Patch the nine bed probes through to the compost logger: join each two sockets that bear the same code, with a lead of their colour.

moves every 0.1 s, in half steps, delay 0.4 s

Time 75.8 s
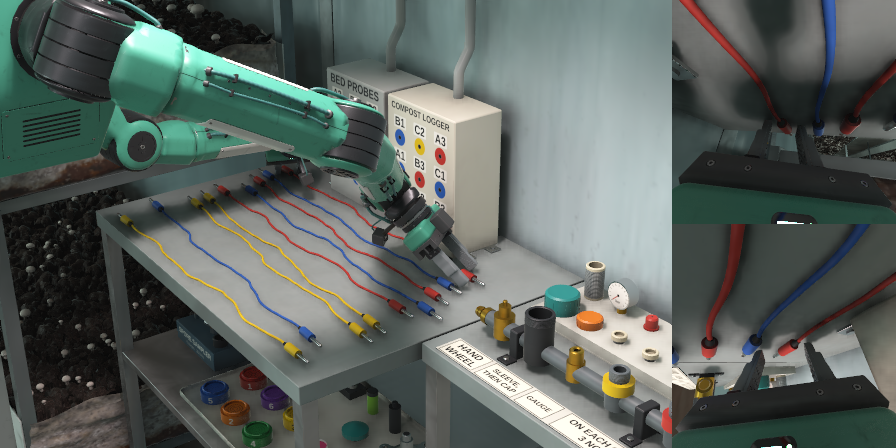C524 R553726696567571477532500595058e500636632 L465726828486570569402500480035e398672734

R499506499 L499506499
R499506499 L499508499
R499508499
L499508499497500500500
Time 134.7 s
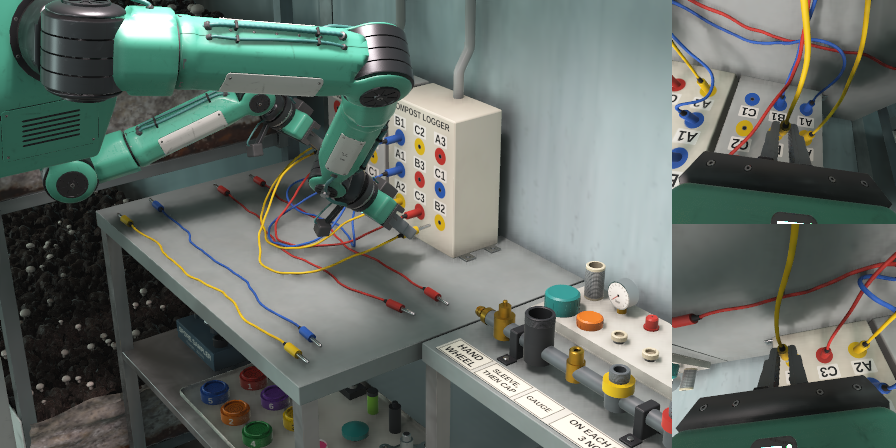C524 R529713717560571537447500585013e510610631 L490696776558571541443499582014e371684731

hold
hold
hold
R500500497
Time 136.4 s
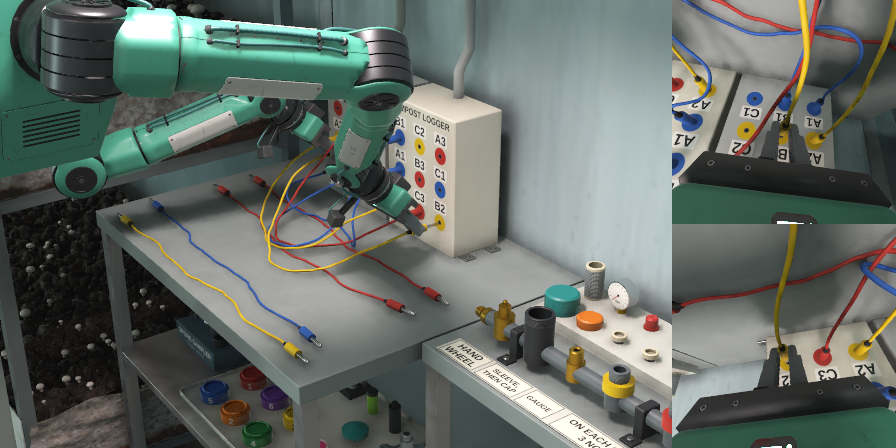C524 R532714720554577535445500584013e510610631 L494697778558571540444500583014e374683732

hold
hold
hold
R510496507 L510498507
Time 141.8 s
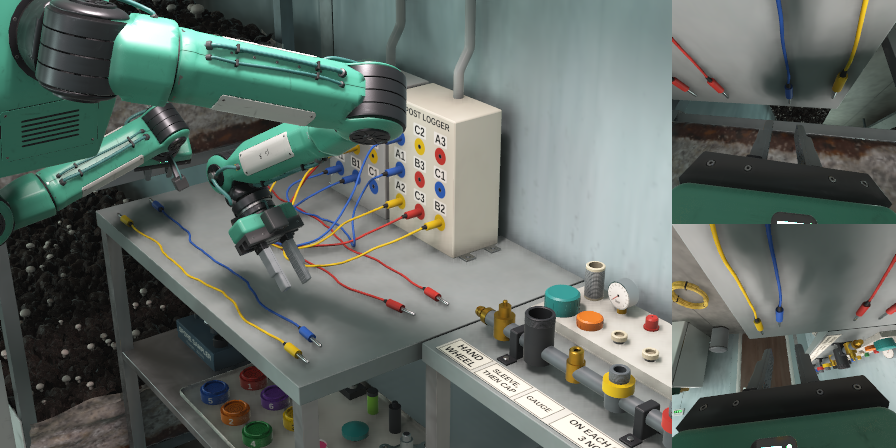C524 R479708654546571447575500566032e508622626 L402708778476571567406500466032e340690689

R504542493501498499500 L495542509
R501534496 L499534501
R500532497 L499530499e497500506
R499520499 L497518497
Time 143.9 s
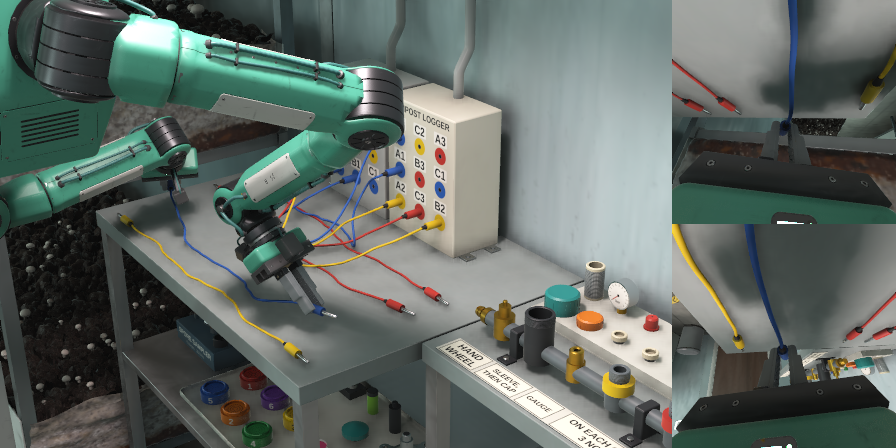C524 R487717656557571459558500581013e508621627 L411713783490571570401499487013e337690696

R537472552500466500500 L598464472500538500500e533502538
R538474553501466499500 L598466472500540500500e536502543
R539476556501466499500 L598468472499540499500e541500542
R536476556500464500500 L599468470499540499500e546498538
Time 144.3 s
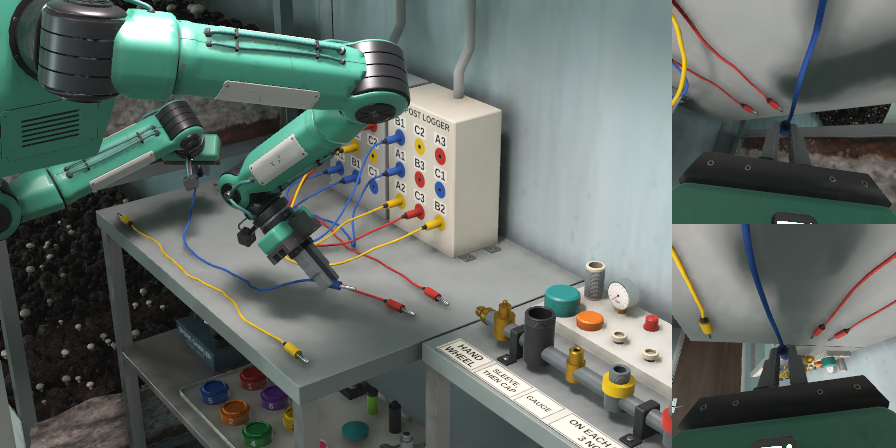C524 R495710666565571473539500592013e509612631 L429705779509571570401500513013e342690701

R536476556500464500500 L599466470500540500500e550496540
R537476557500466500500e505470497 L599468470501540499500e553494542
R536478556500466500500e510488480 L599472473499538499500e555490541
R537478555503466500500e510488477 L598474475499536499500e558488541
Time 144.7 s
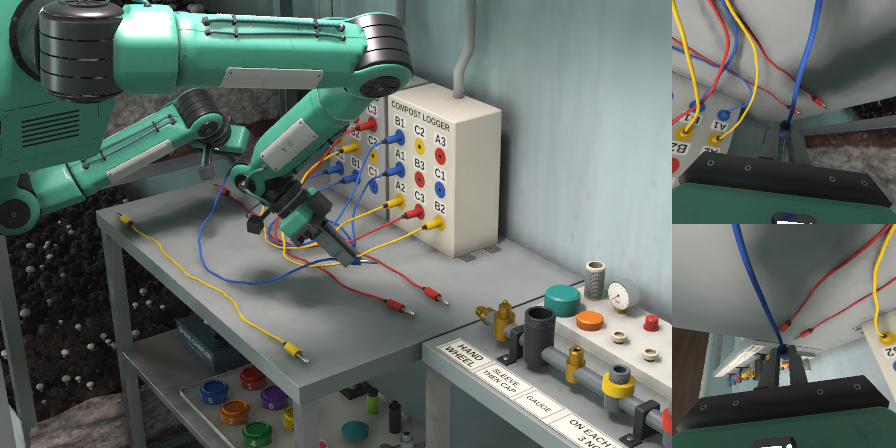C524 R503705678570571490515500599013e510604633 L450698773528571565408500540013e351690709

R537478555503466500500e506480487 L595476478500536500500
R536480556500466500500 L591480485500534500500
R533480556500468500500 L588488495499532499500
R528484549500472500500e504494490 L579510511499528499500
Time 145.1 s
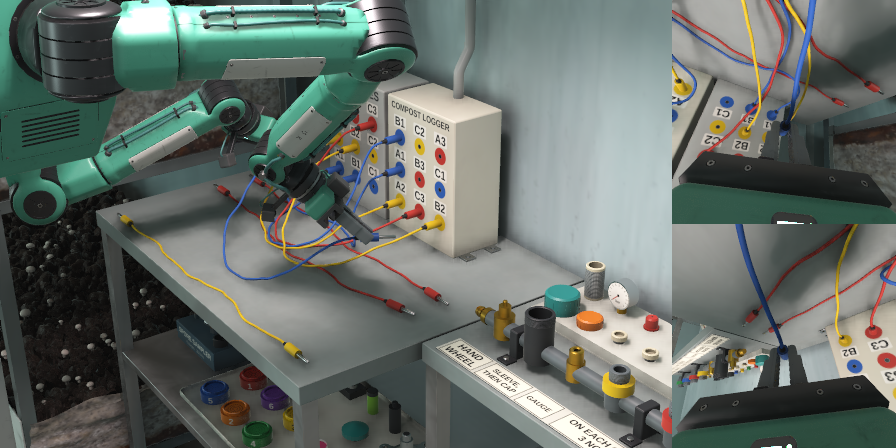C524 R511701690570571507490500599013e512599631 L471693767545571554423500564013e362689718

R526486542501476499500e509506475 L567534525500522497500
R523490537501480501500e506510481 L542560522501512499500
R525490538501480501500e501500496 L520578510500506500500
R526494542501480499500 L510582495
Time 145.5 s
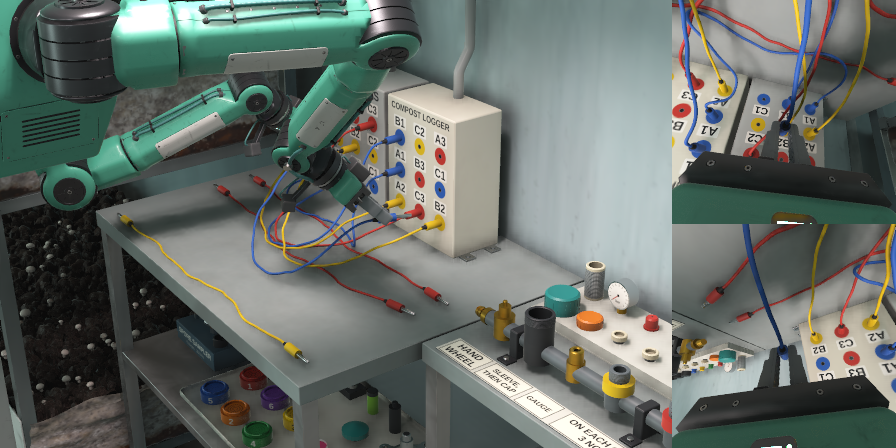C524 R518697701567571523468500595013e512594629 L490691767556571543439500579013e373685726

R528498547501480499500e497512506 L509574484
R525504544500482500500e500524497 L515552471
R525504535500486500500e500520497 L521528465
R515502519500492500500e499512501 L516510474
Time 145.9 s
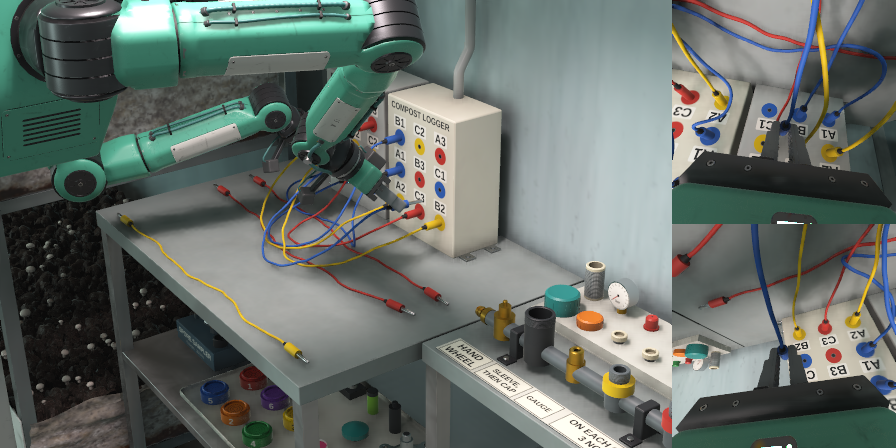C524 R524696710563571533454500589013e513595627 L497706769559571539445500583013e374683727

L504502490
hold
hold
R497498500
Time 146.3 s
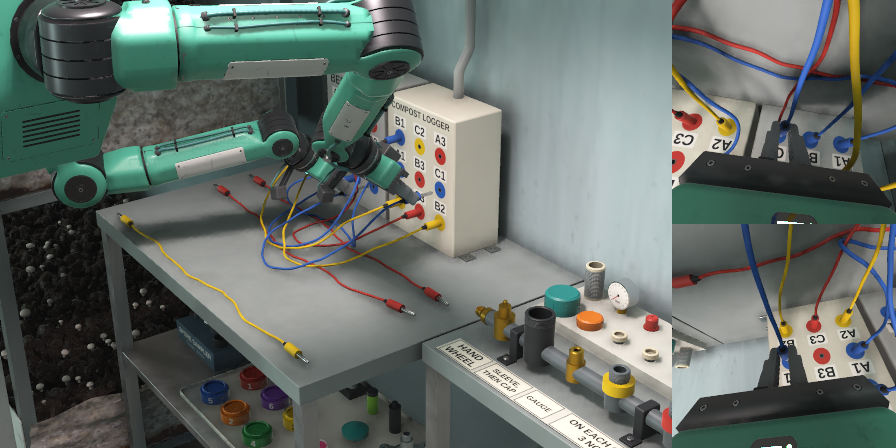C524 R529697717559571539445500584013e513598627 L501714764558571539444500583013e377685723

hold
R503498503 L500498500
R509498508 L501498501
R515498513 L507498507
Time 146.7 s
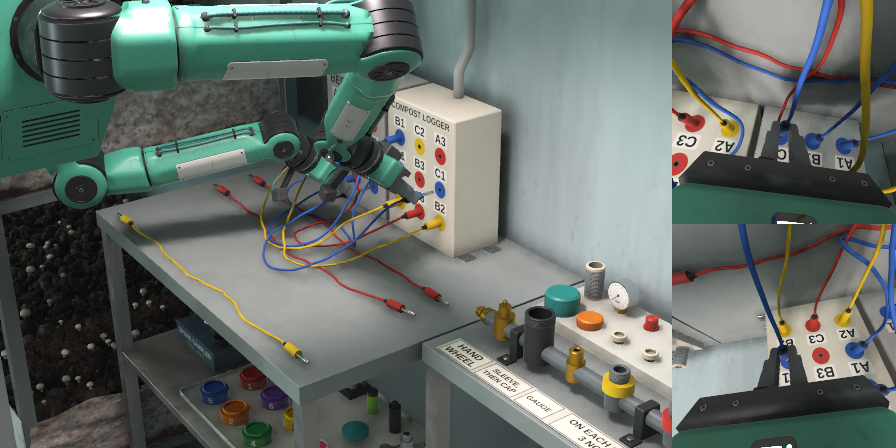C524 R529697718559571539445500584013e513598627 L500714764559571539444500583013e377685723

R519500517 L516498512
R518498513 L516498512
L509498505
hold
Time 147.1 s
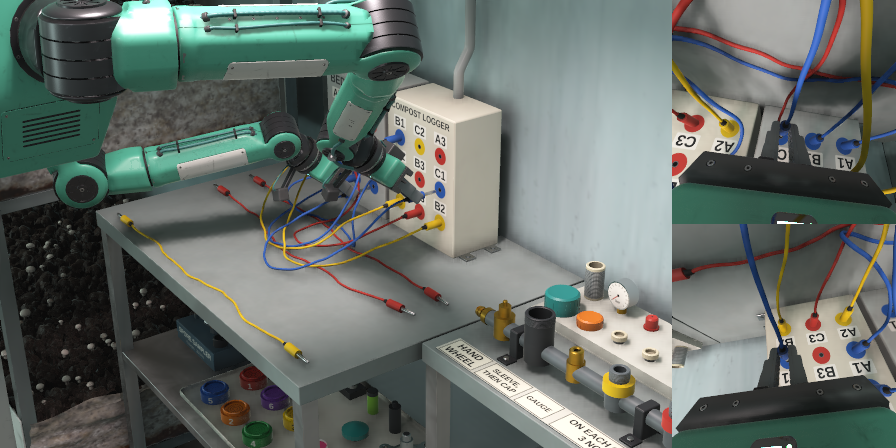C524 R531697719559571539445500584013e512598628 L501714764559571539444500583013e377685723

R499498499 L499498499
hold
hold
R510498507 L510498507
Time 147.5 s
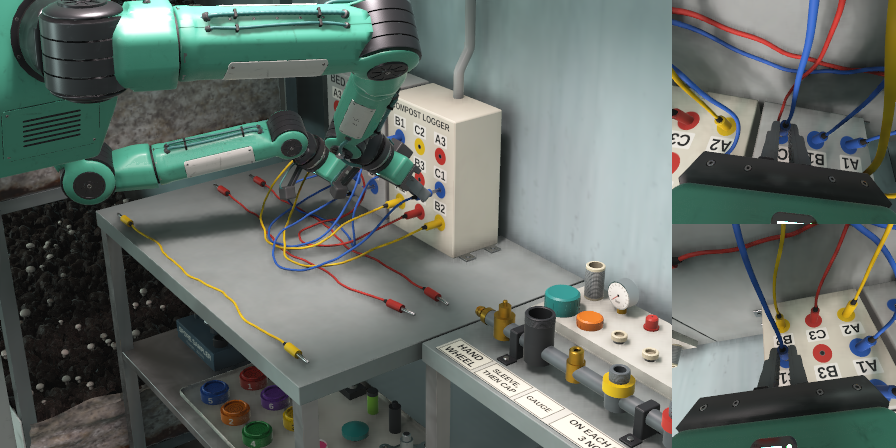C524 R534697721559571539445500584013e512599629 L504714766559571539444500583013e380684724

R522498514 L522498514
R528500520 L531498520
R531500522 L532500521
R534500522 L534500522
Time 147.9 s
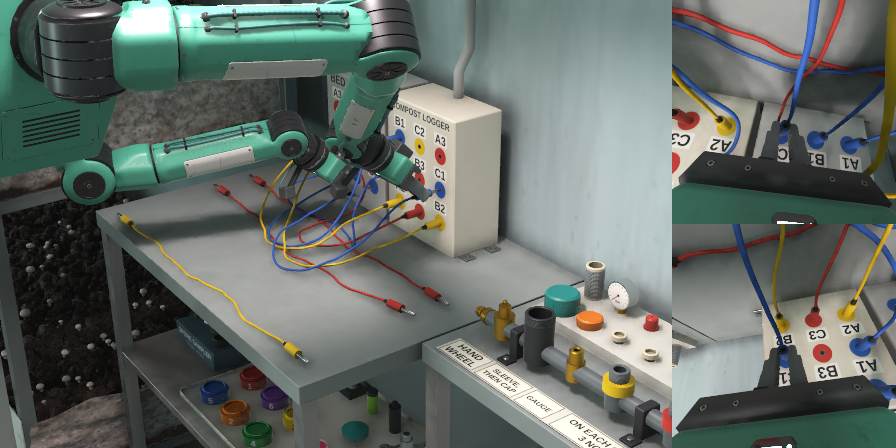C524 R534697722559571539445500584013e512599630 L504714766559571539444500583013e381683725

R535502524 L532502521
L522502514
hold
hold
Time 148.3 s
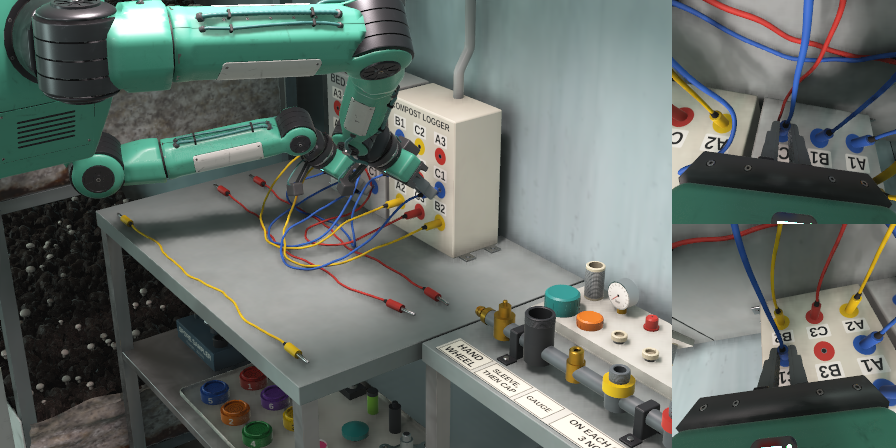C524 R538697724558572538445500584013e511599632 L508713769558572539444500583013e386680726

hold
R506500505 L507500504
R496498499 L496500496
R494498497
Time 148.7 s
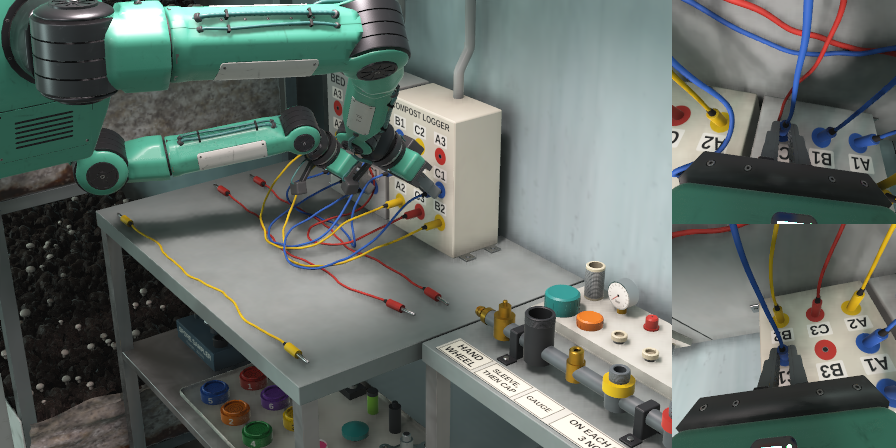C524 R538697724558572538445500584013e511600632 L509714769557572539444500583013e387680727

R496498499
L499498499
hold
hold
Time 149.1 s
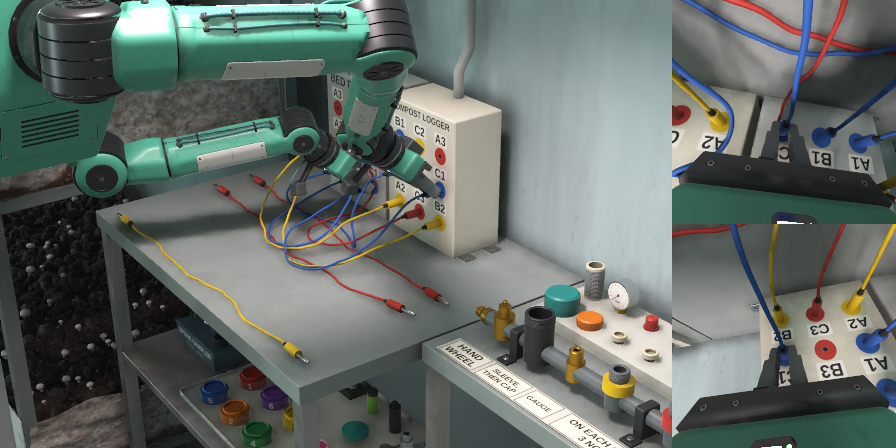C524 R538697724559571538445500584014e512599631 L509714769558571539444500583013e385681726

R496498499501500499510 L497498497500500500510
R497496497501500499515 L496498499500500500515
R497496497
R497494497 L494496497
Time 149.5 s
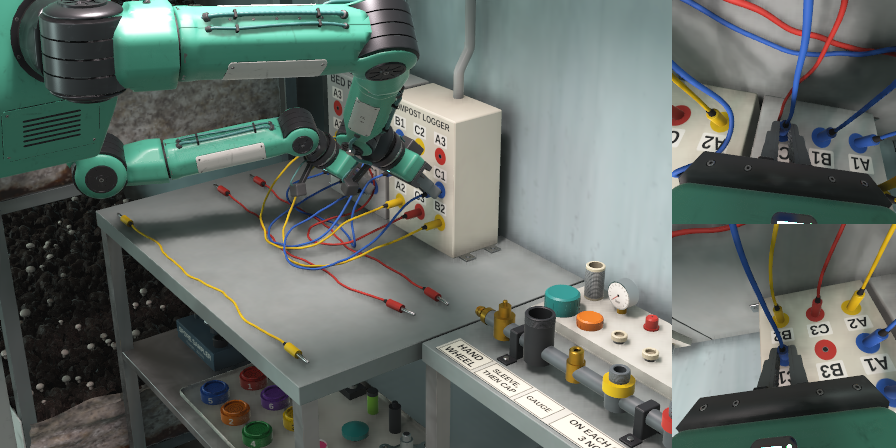C524 R538697724559571538445500584014e511599631 L509714769558571540444500583013e385681726

R490490493500504500500 L482482490
R485482487500512500500 L466462478
R479478479500518500500 L448440465
R479480473500524500500 L435428455
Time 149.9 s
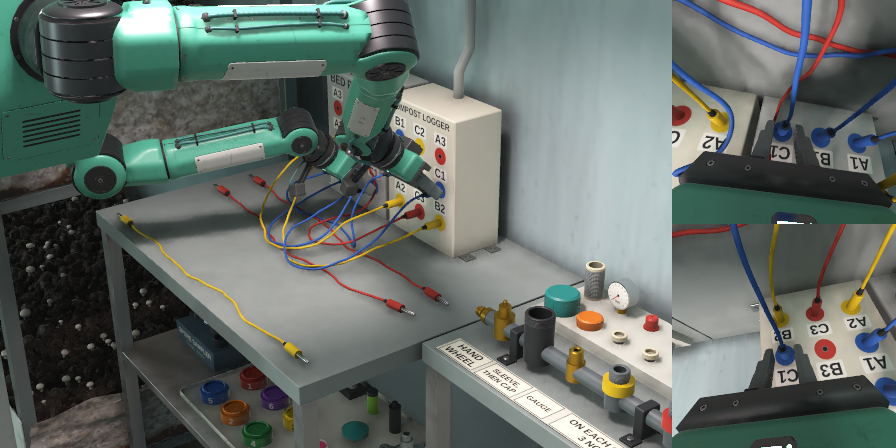C524 R538697724559571539445500584029e511599631 L508713769558571540444500583028e384682726

R486488471500528500500 L429424453e453514490
R493498472500530500500 L432424453500498500500
R496504472500528500500 L432426456500494500500
R497508470499528499500 L431432460500490500500
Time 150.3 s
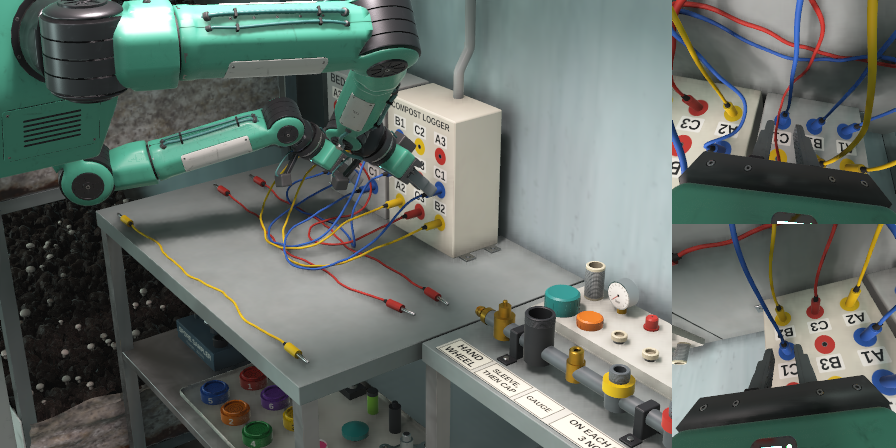C524 R535694720563571532455499590029e512597630 L498703762559571539444500583028e376685723

R498508469499528499500 L436458488500478500500
R497510468500530500500e494514513 L442486520500468500500
R498510469500530500500 L446508546500462500500
R500512470500528500500 L448518553500460500500
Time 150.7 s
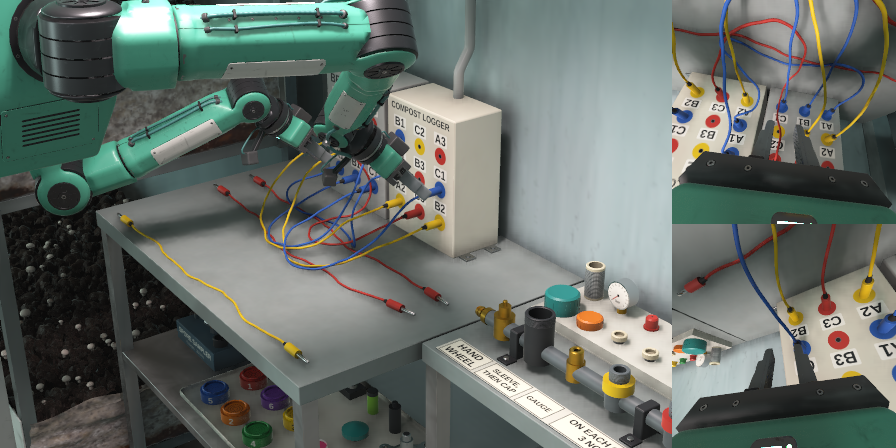C524 R534694714568571518475500597029e511599632 L484688753557571541441500581028e368688719

R500512470500528500500 L449522554501460501500
R498512469500528500503 L451524555501462501500e497500492
R498512469500530500500 L451526555500462500500e498500496
R498512469500530500500 L449526557500462500500
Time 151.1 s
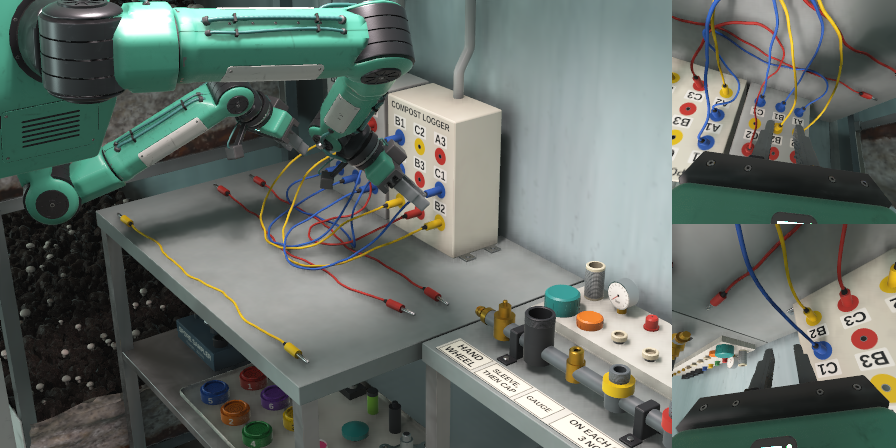C524 R534697708570571503496500600029e510602633 L473688761545571554423501564028e365689713

R497512470499528499500 L452526557500462500500
R497512470499528499500 L455524556500462500503
R498510469500528500500 L458524556501460501500
R498512469500528500500 L461522556501462501500
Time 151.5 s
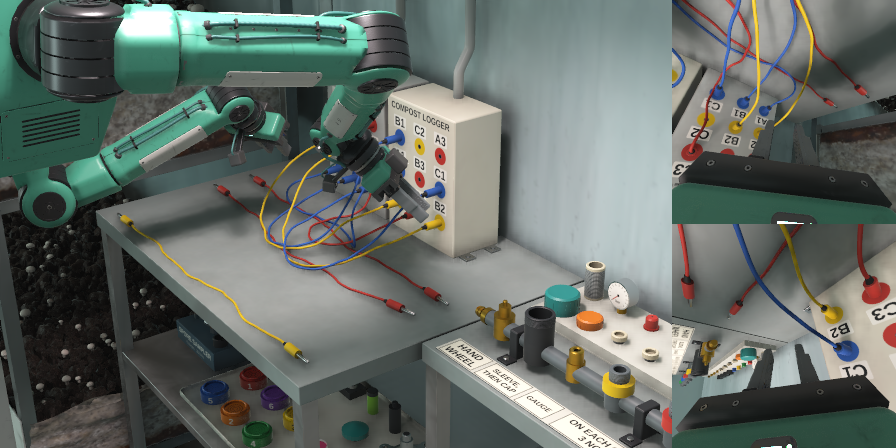C524 R534700702569571489517499599032e509606634 L463694773528571564408500540028e364689711

R498512469500528500500 L466522556501462499500
R497512470500530500500 L471522557501462499500e534492519
R497510470500530500500 L479520559500462500500
R495512469500528500500 L488520562500462500500
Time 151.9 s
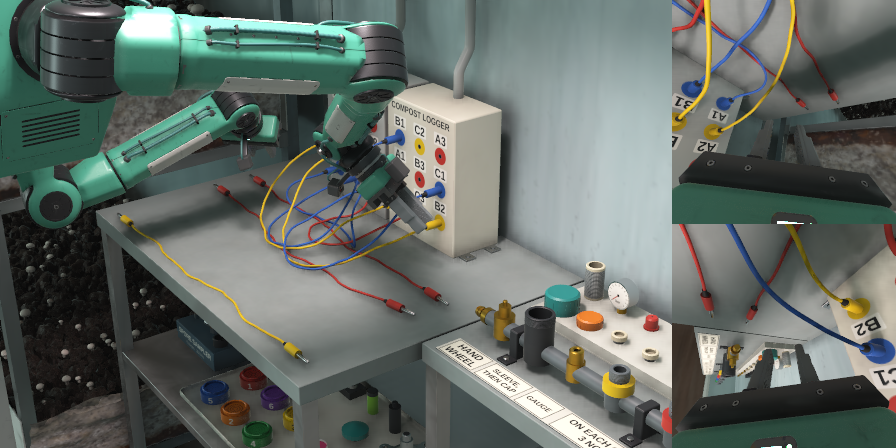C524 R534702696566571475536500593032e508610635 L454699785509571570401500513031e367689710

R497512470500526500500 L502518561500462500500
R497510473500526500500 L509514559500464500500
R496508478500520500500 L513510549500470500500
R496504483499514499500 L509508535500478500500
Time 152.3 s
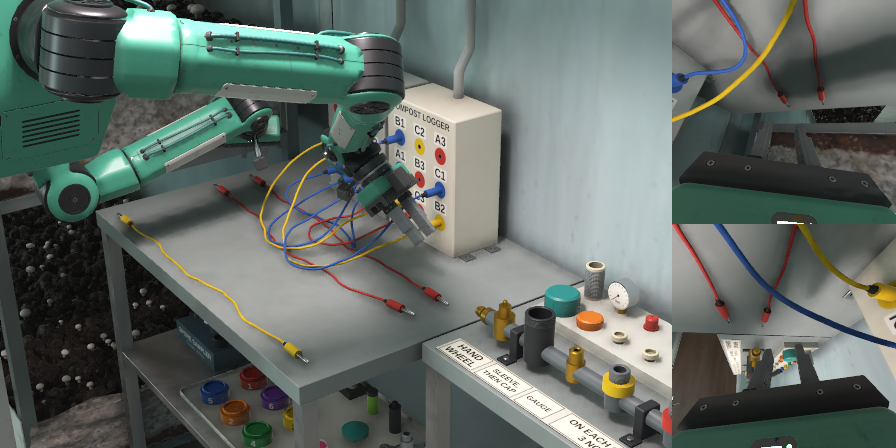C524 R533705690559571462555500584032e508614634 L450704797490571570401500486031e376687714

L502502518500488500500
hold
hold
R499498499
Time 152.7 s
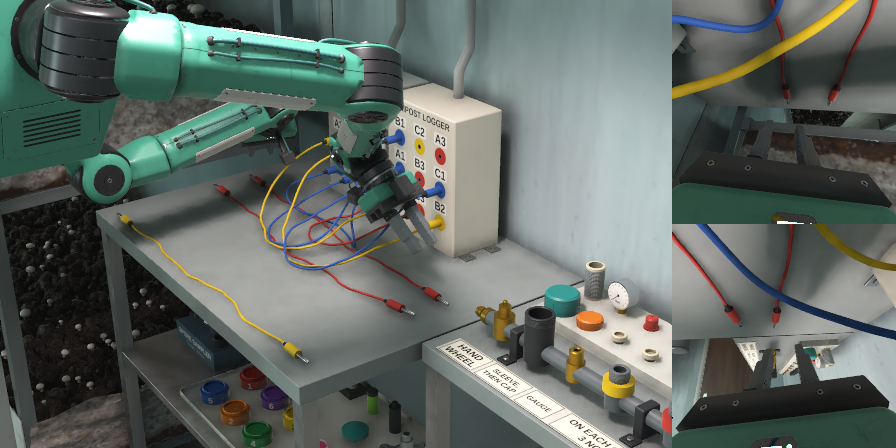C524 R533708685552571453567500574032e507617634 L453707808475571566407500464031e388681721

R500502497 L500502500
R505522491500502500500 L495522509500502500500
R511544485500504500500 L490542518500504500500
R513558482500506500500 L486558522500504500500
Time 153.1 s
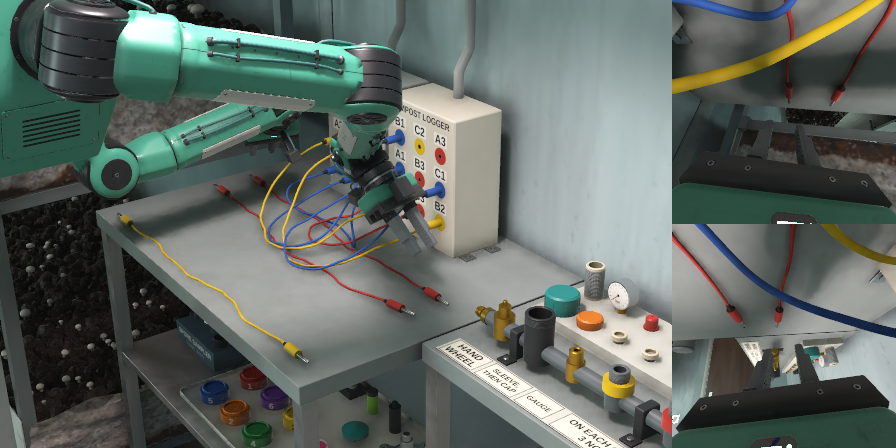C524 R533707685552571452567500574032e507617634 L452707809473571565407500462031e389681722

R513558482 L488560522501504499500
R509552487503502500500 L491552516501504499500
R505542491 L493542507
R501534496500502500500 L496536502
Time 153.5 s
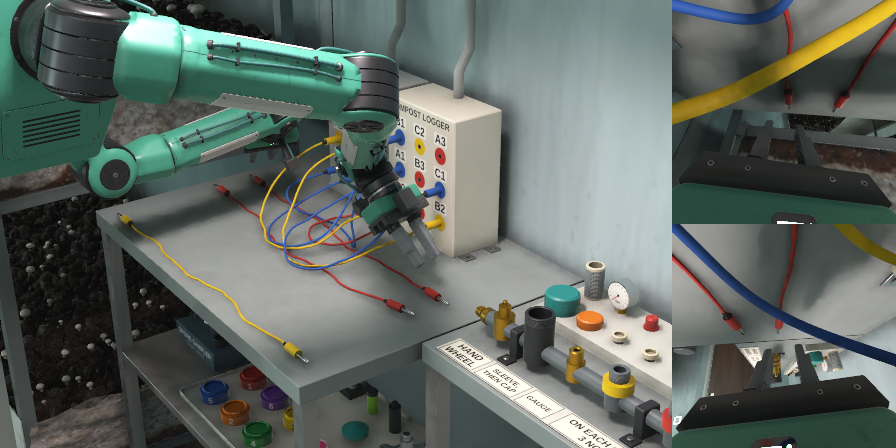C524 R535715683551571451570500572032e505622634 L451715812474571566407500464031e387681723

R499530499 L497530497
R497516500 L499516499
hold
L499504499
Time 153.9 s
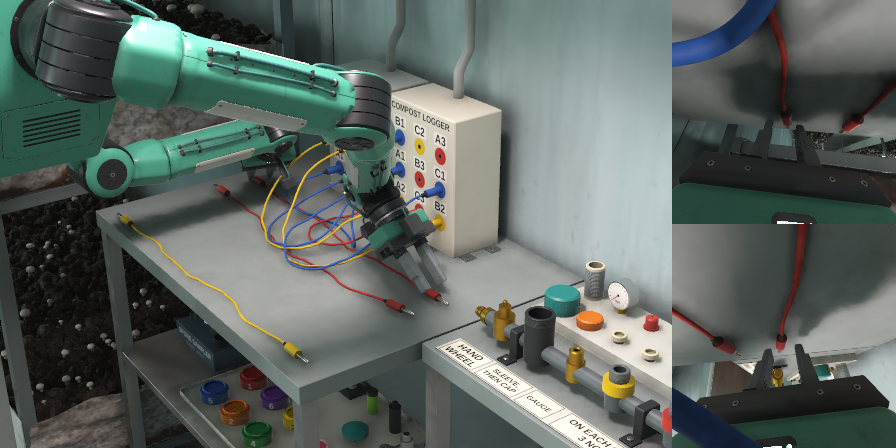C524 R537725681550571450571500571032e502628636 L450725815476570567406500466031e386681724

R497502497501498501468 L499504499500500500469
hold
R497502497
hold
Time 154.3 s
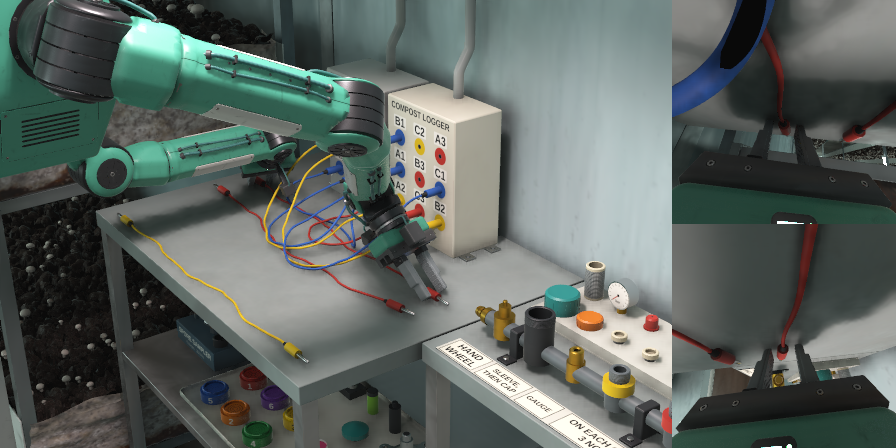C524 R537727681550571450571500571032e501630637 L450727815476570567406500466031e386681725

hold
hold
R497482500500492500500 L503482497499510499500
R495462503500482500500 L504458496499520499500
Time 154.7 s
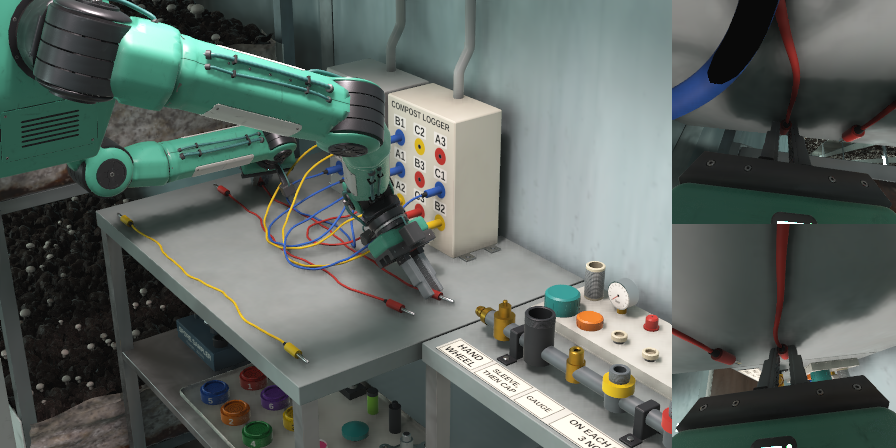C524 R537727681550571451570499571014e501630636 L450727815476570567406500466013e386681725

R493440505500474500500 L507434493500526500500e467510500
R489432503500472500500 L508426488500528500500
R488434511500470500500 L512430481500530500500
R486442519500468500500 L518440473500532500500
R482448527500466500500 L524446465501532501500
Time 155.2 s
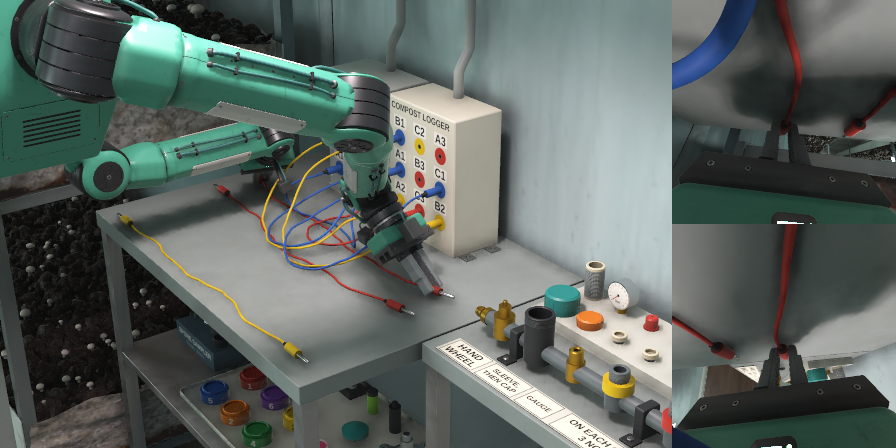C524 R536723682554571455564500577014e505624633 L451722814482571568403501474013e381683723

R476448535500464500500 L528448460501534501500
R471452541500462500500 L529450453500536500500
R468456544500462500500 L531450450500538500500
R469460547500462500500 L532452446500538500500
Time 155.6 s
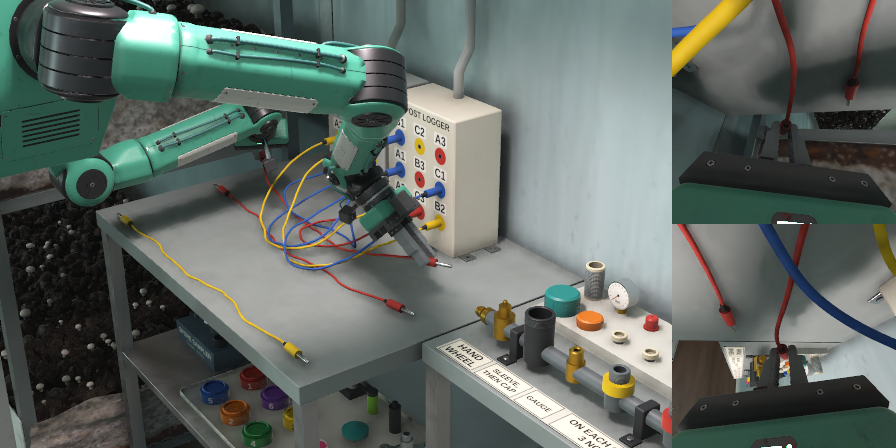C524 R534710685563571469545499589014e510613629 L454708810498571571400500497013e375685722

R467460551500462500500 L535452443500538500500e485502508
R466464553500462500500 L536454441500538500500e487500512
R465464554501460499500 L536456441500538500500
R468468554501462499500 L538458443499538499500
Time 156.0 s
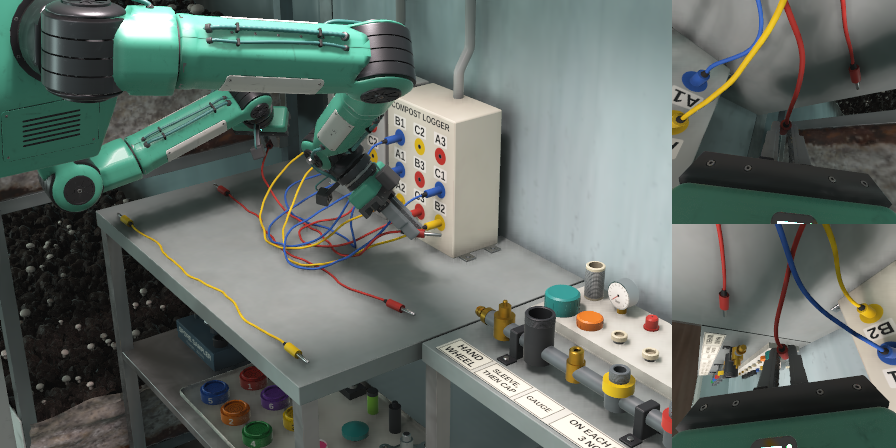C524 R528700694569571487519499598014e511604630 L461698800516570569403500523013e371687721

R468470557500462500500 L541458442499538499500
R472478558500462500500 L540460450500536500500
R478484558500464500500 L537466455500532500500
R489496552500470500500 L533474466500528500500
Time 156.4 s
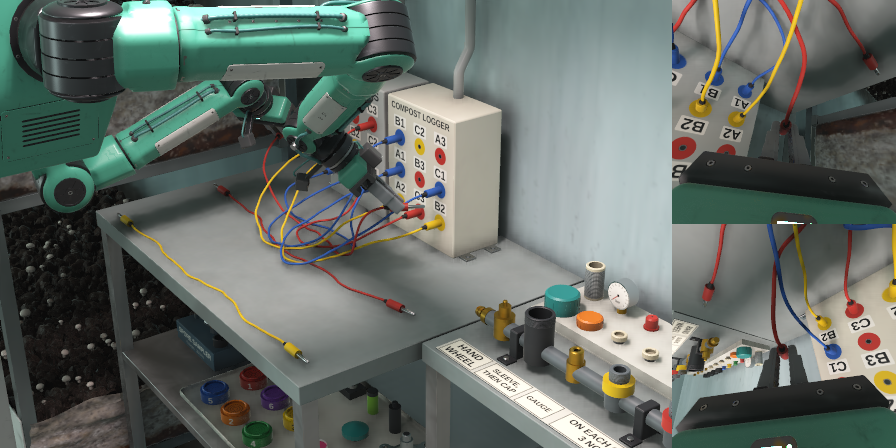C524 R521693705570571507491499600014e511598633 L468689788534570562413500549013e368687723

R498504547501474501500 L535480473500524500500
R511518545501476501500 L542488483500522500500
R521526546500478500500 L551492491499522499500
R525530544501480499500 L554498500499520499500
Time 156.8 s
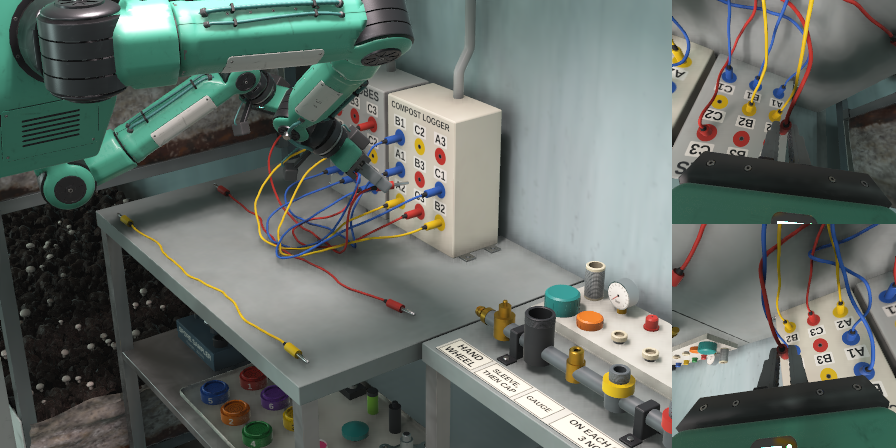C524 R516689718566571525465500594014e509595637 L476682778549571552427500569013e370686726

R522528536500484500500 L548502506500516500500
R512516519 L529502504500510500500
L508498500
R497498497503500500500
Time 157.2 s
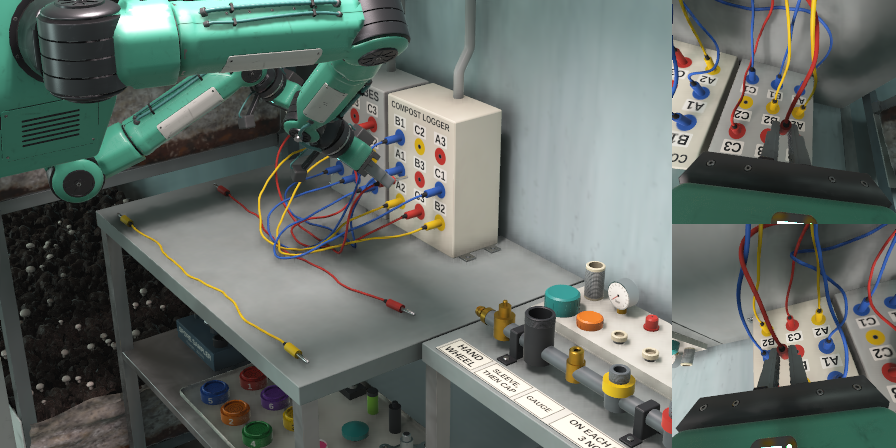C524 R519694728561571535450500587014e508598639 L486680775556571543439500579013e375683730

hold
hold
hold
R504500504 L509500505
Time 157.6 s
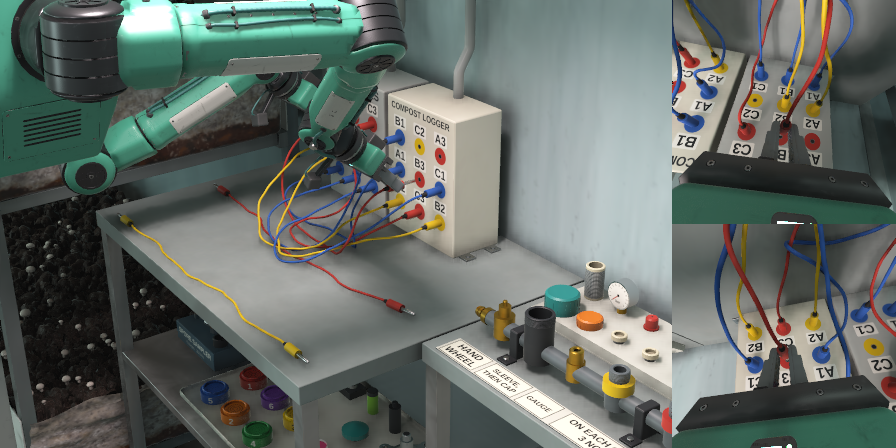C524 R522697732559571538446500584014e507599640 L491681776559571539444500583013e377682732

R512502508 L518500510
R518502513 L523500513
R521500513 L522498512
R515496508 L513498506
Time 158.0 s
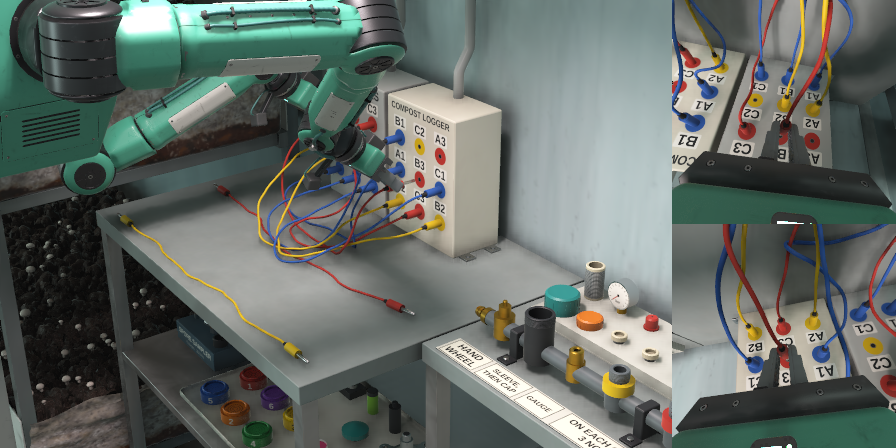C524 R522697732559571539446499584014e507600640 L491681776559571539444500583013e378682732

L506498503
hold
hold
hold
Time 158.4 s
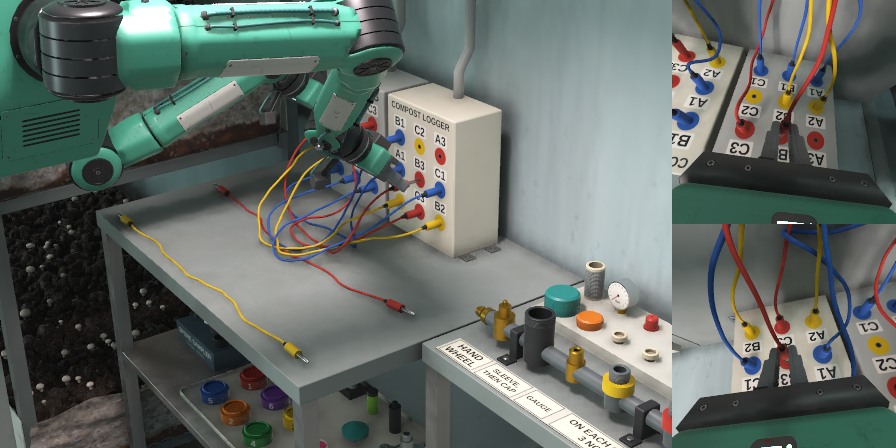C524 R526697734559571539446499584014e507601641 L496681779558571540444500583013e381680734

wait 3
R510496507 L510498507
R523496513 L522498514
R531498520 L532500521
R538498523 L534500522
R540500525 L534502522
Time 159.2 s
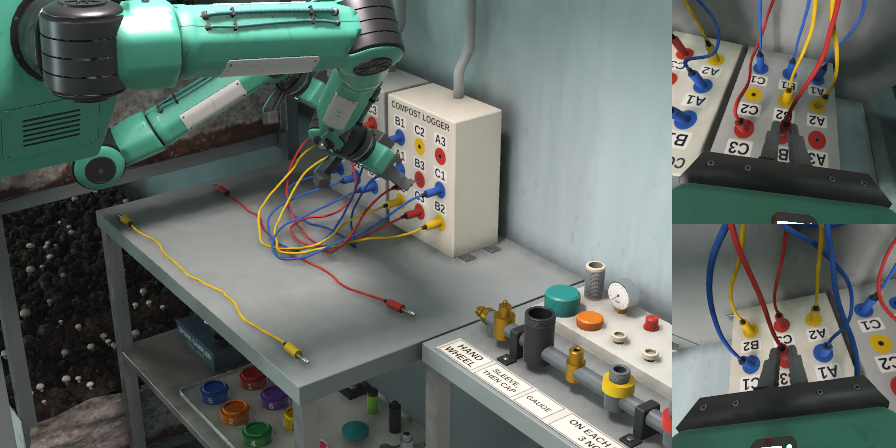C524 R526697735559571539446499584014e506601642 L496681780558571540444500583013e382680734

R540500525 L532502521
hold
L522502514
hold
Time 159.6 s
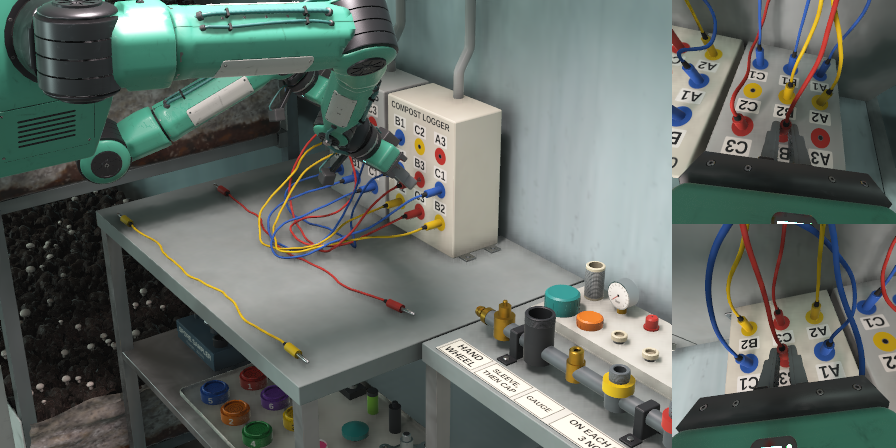C524 R529697737558572538446499584013e505602644 L500681782558572539444500583013e387677736

hold
R507500504 L509502505
R496498496 L497500497
R494498495 L496500496
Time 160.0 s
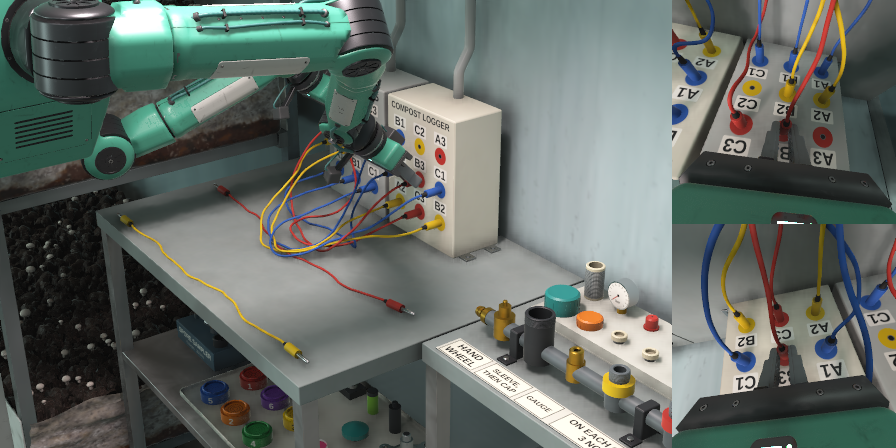C524 R531697738558572538446499584013e505602644 L501681783557572539444500583013e388676736

L498500496503500497500
L500500497
hold
hold
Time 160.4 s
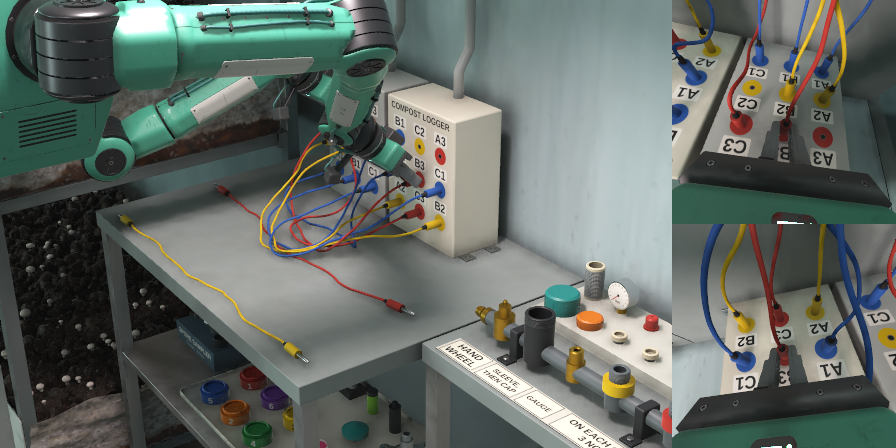C524 R531697738559571539446499584013e506601643 L501681783558571539444500583013e386678736

R497498497500500500510 L499498499501500499510
R497500497500500500515 L497496497501500499515
hold
R496496496 L496492496
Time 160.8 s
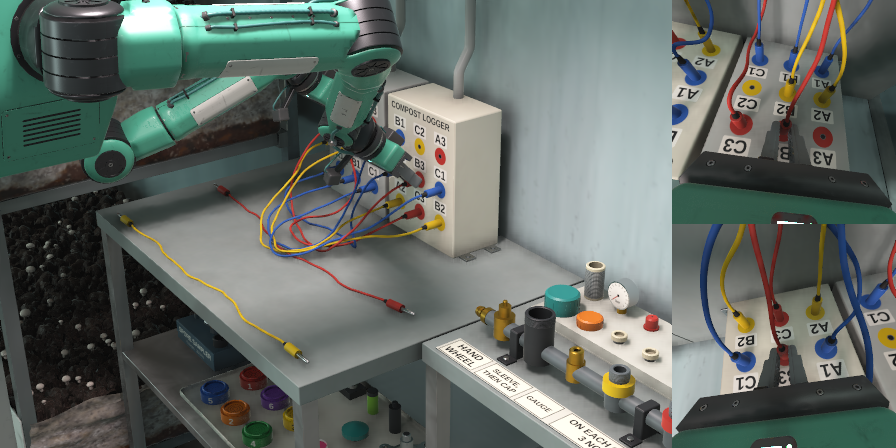C524 R531697738559570539446499584013e506601643 L501681783558571540444500583013e386678736

R485482489 L481480488500496500500
R472468478500504500500 L464468481500490500500
R465464461500514500500 L447476485500478500500
R463470448500526500500e504478496 L437496495500468500500e479516476
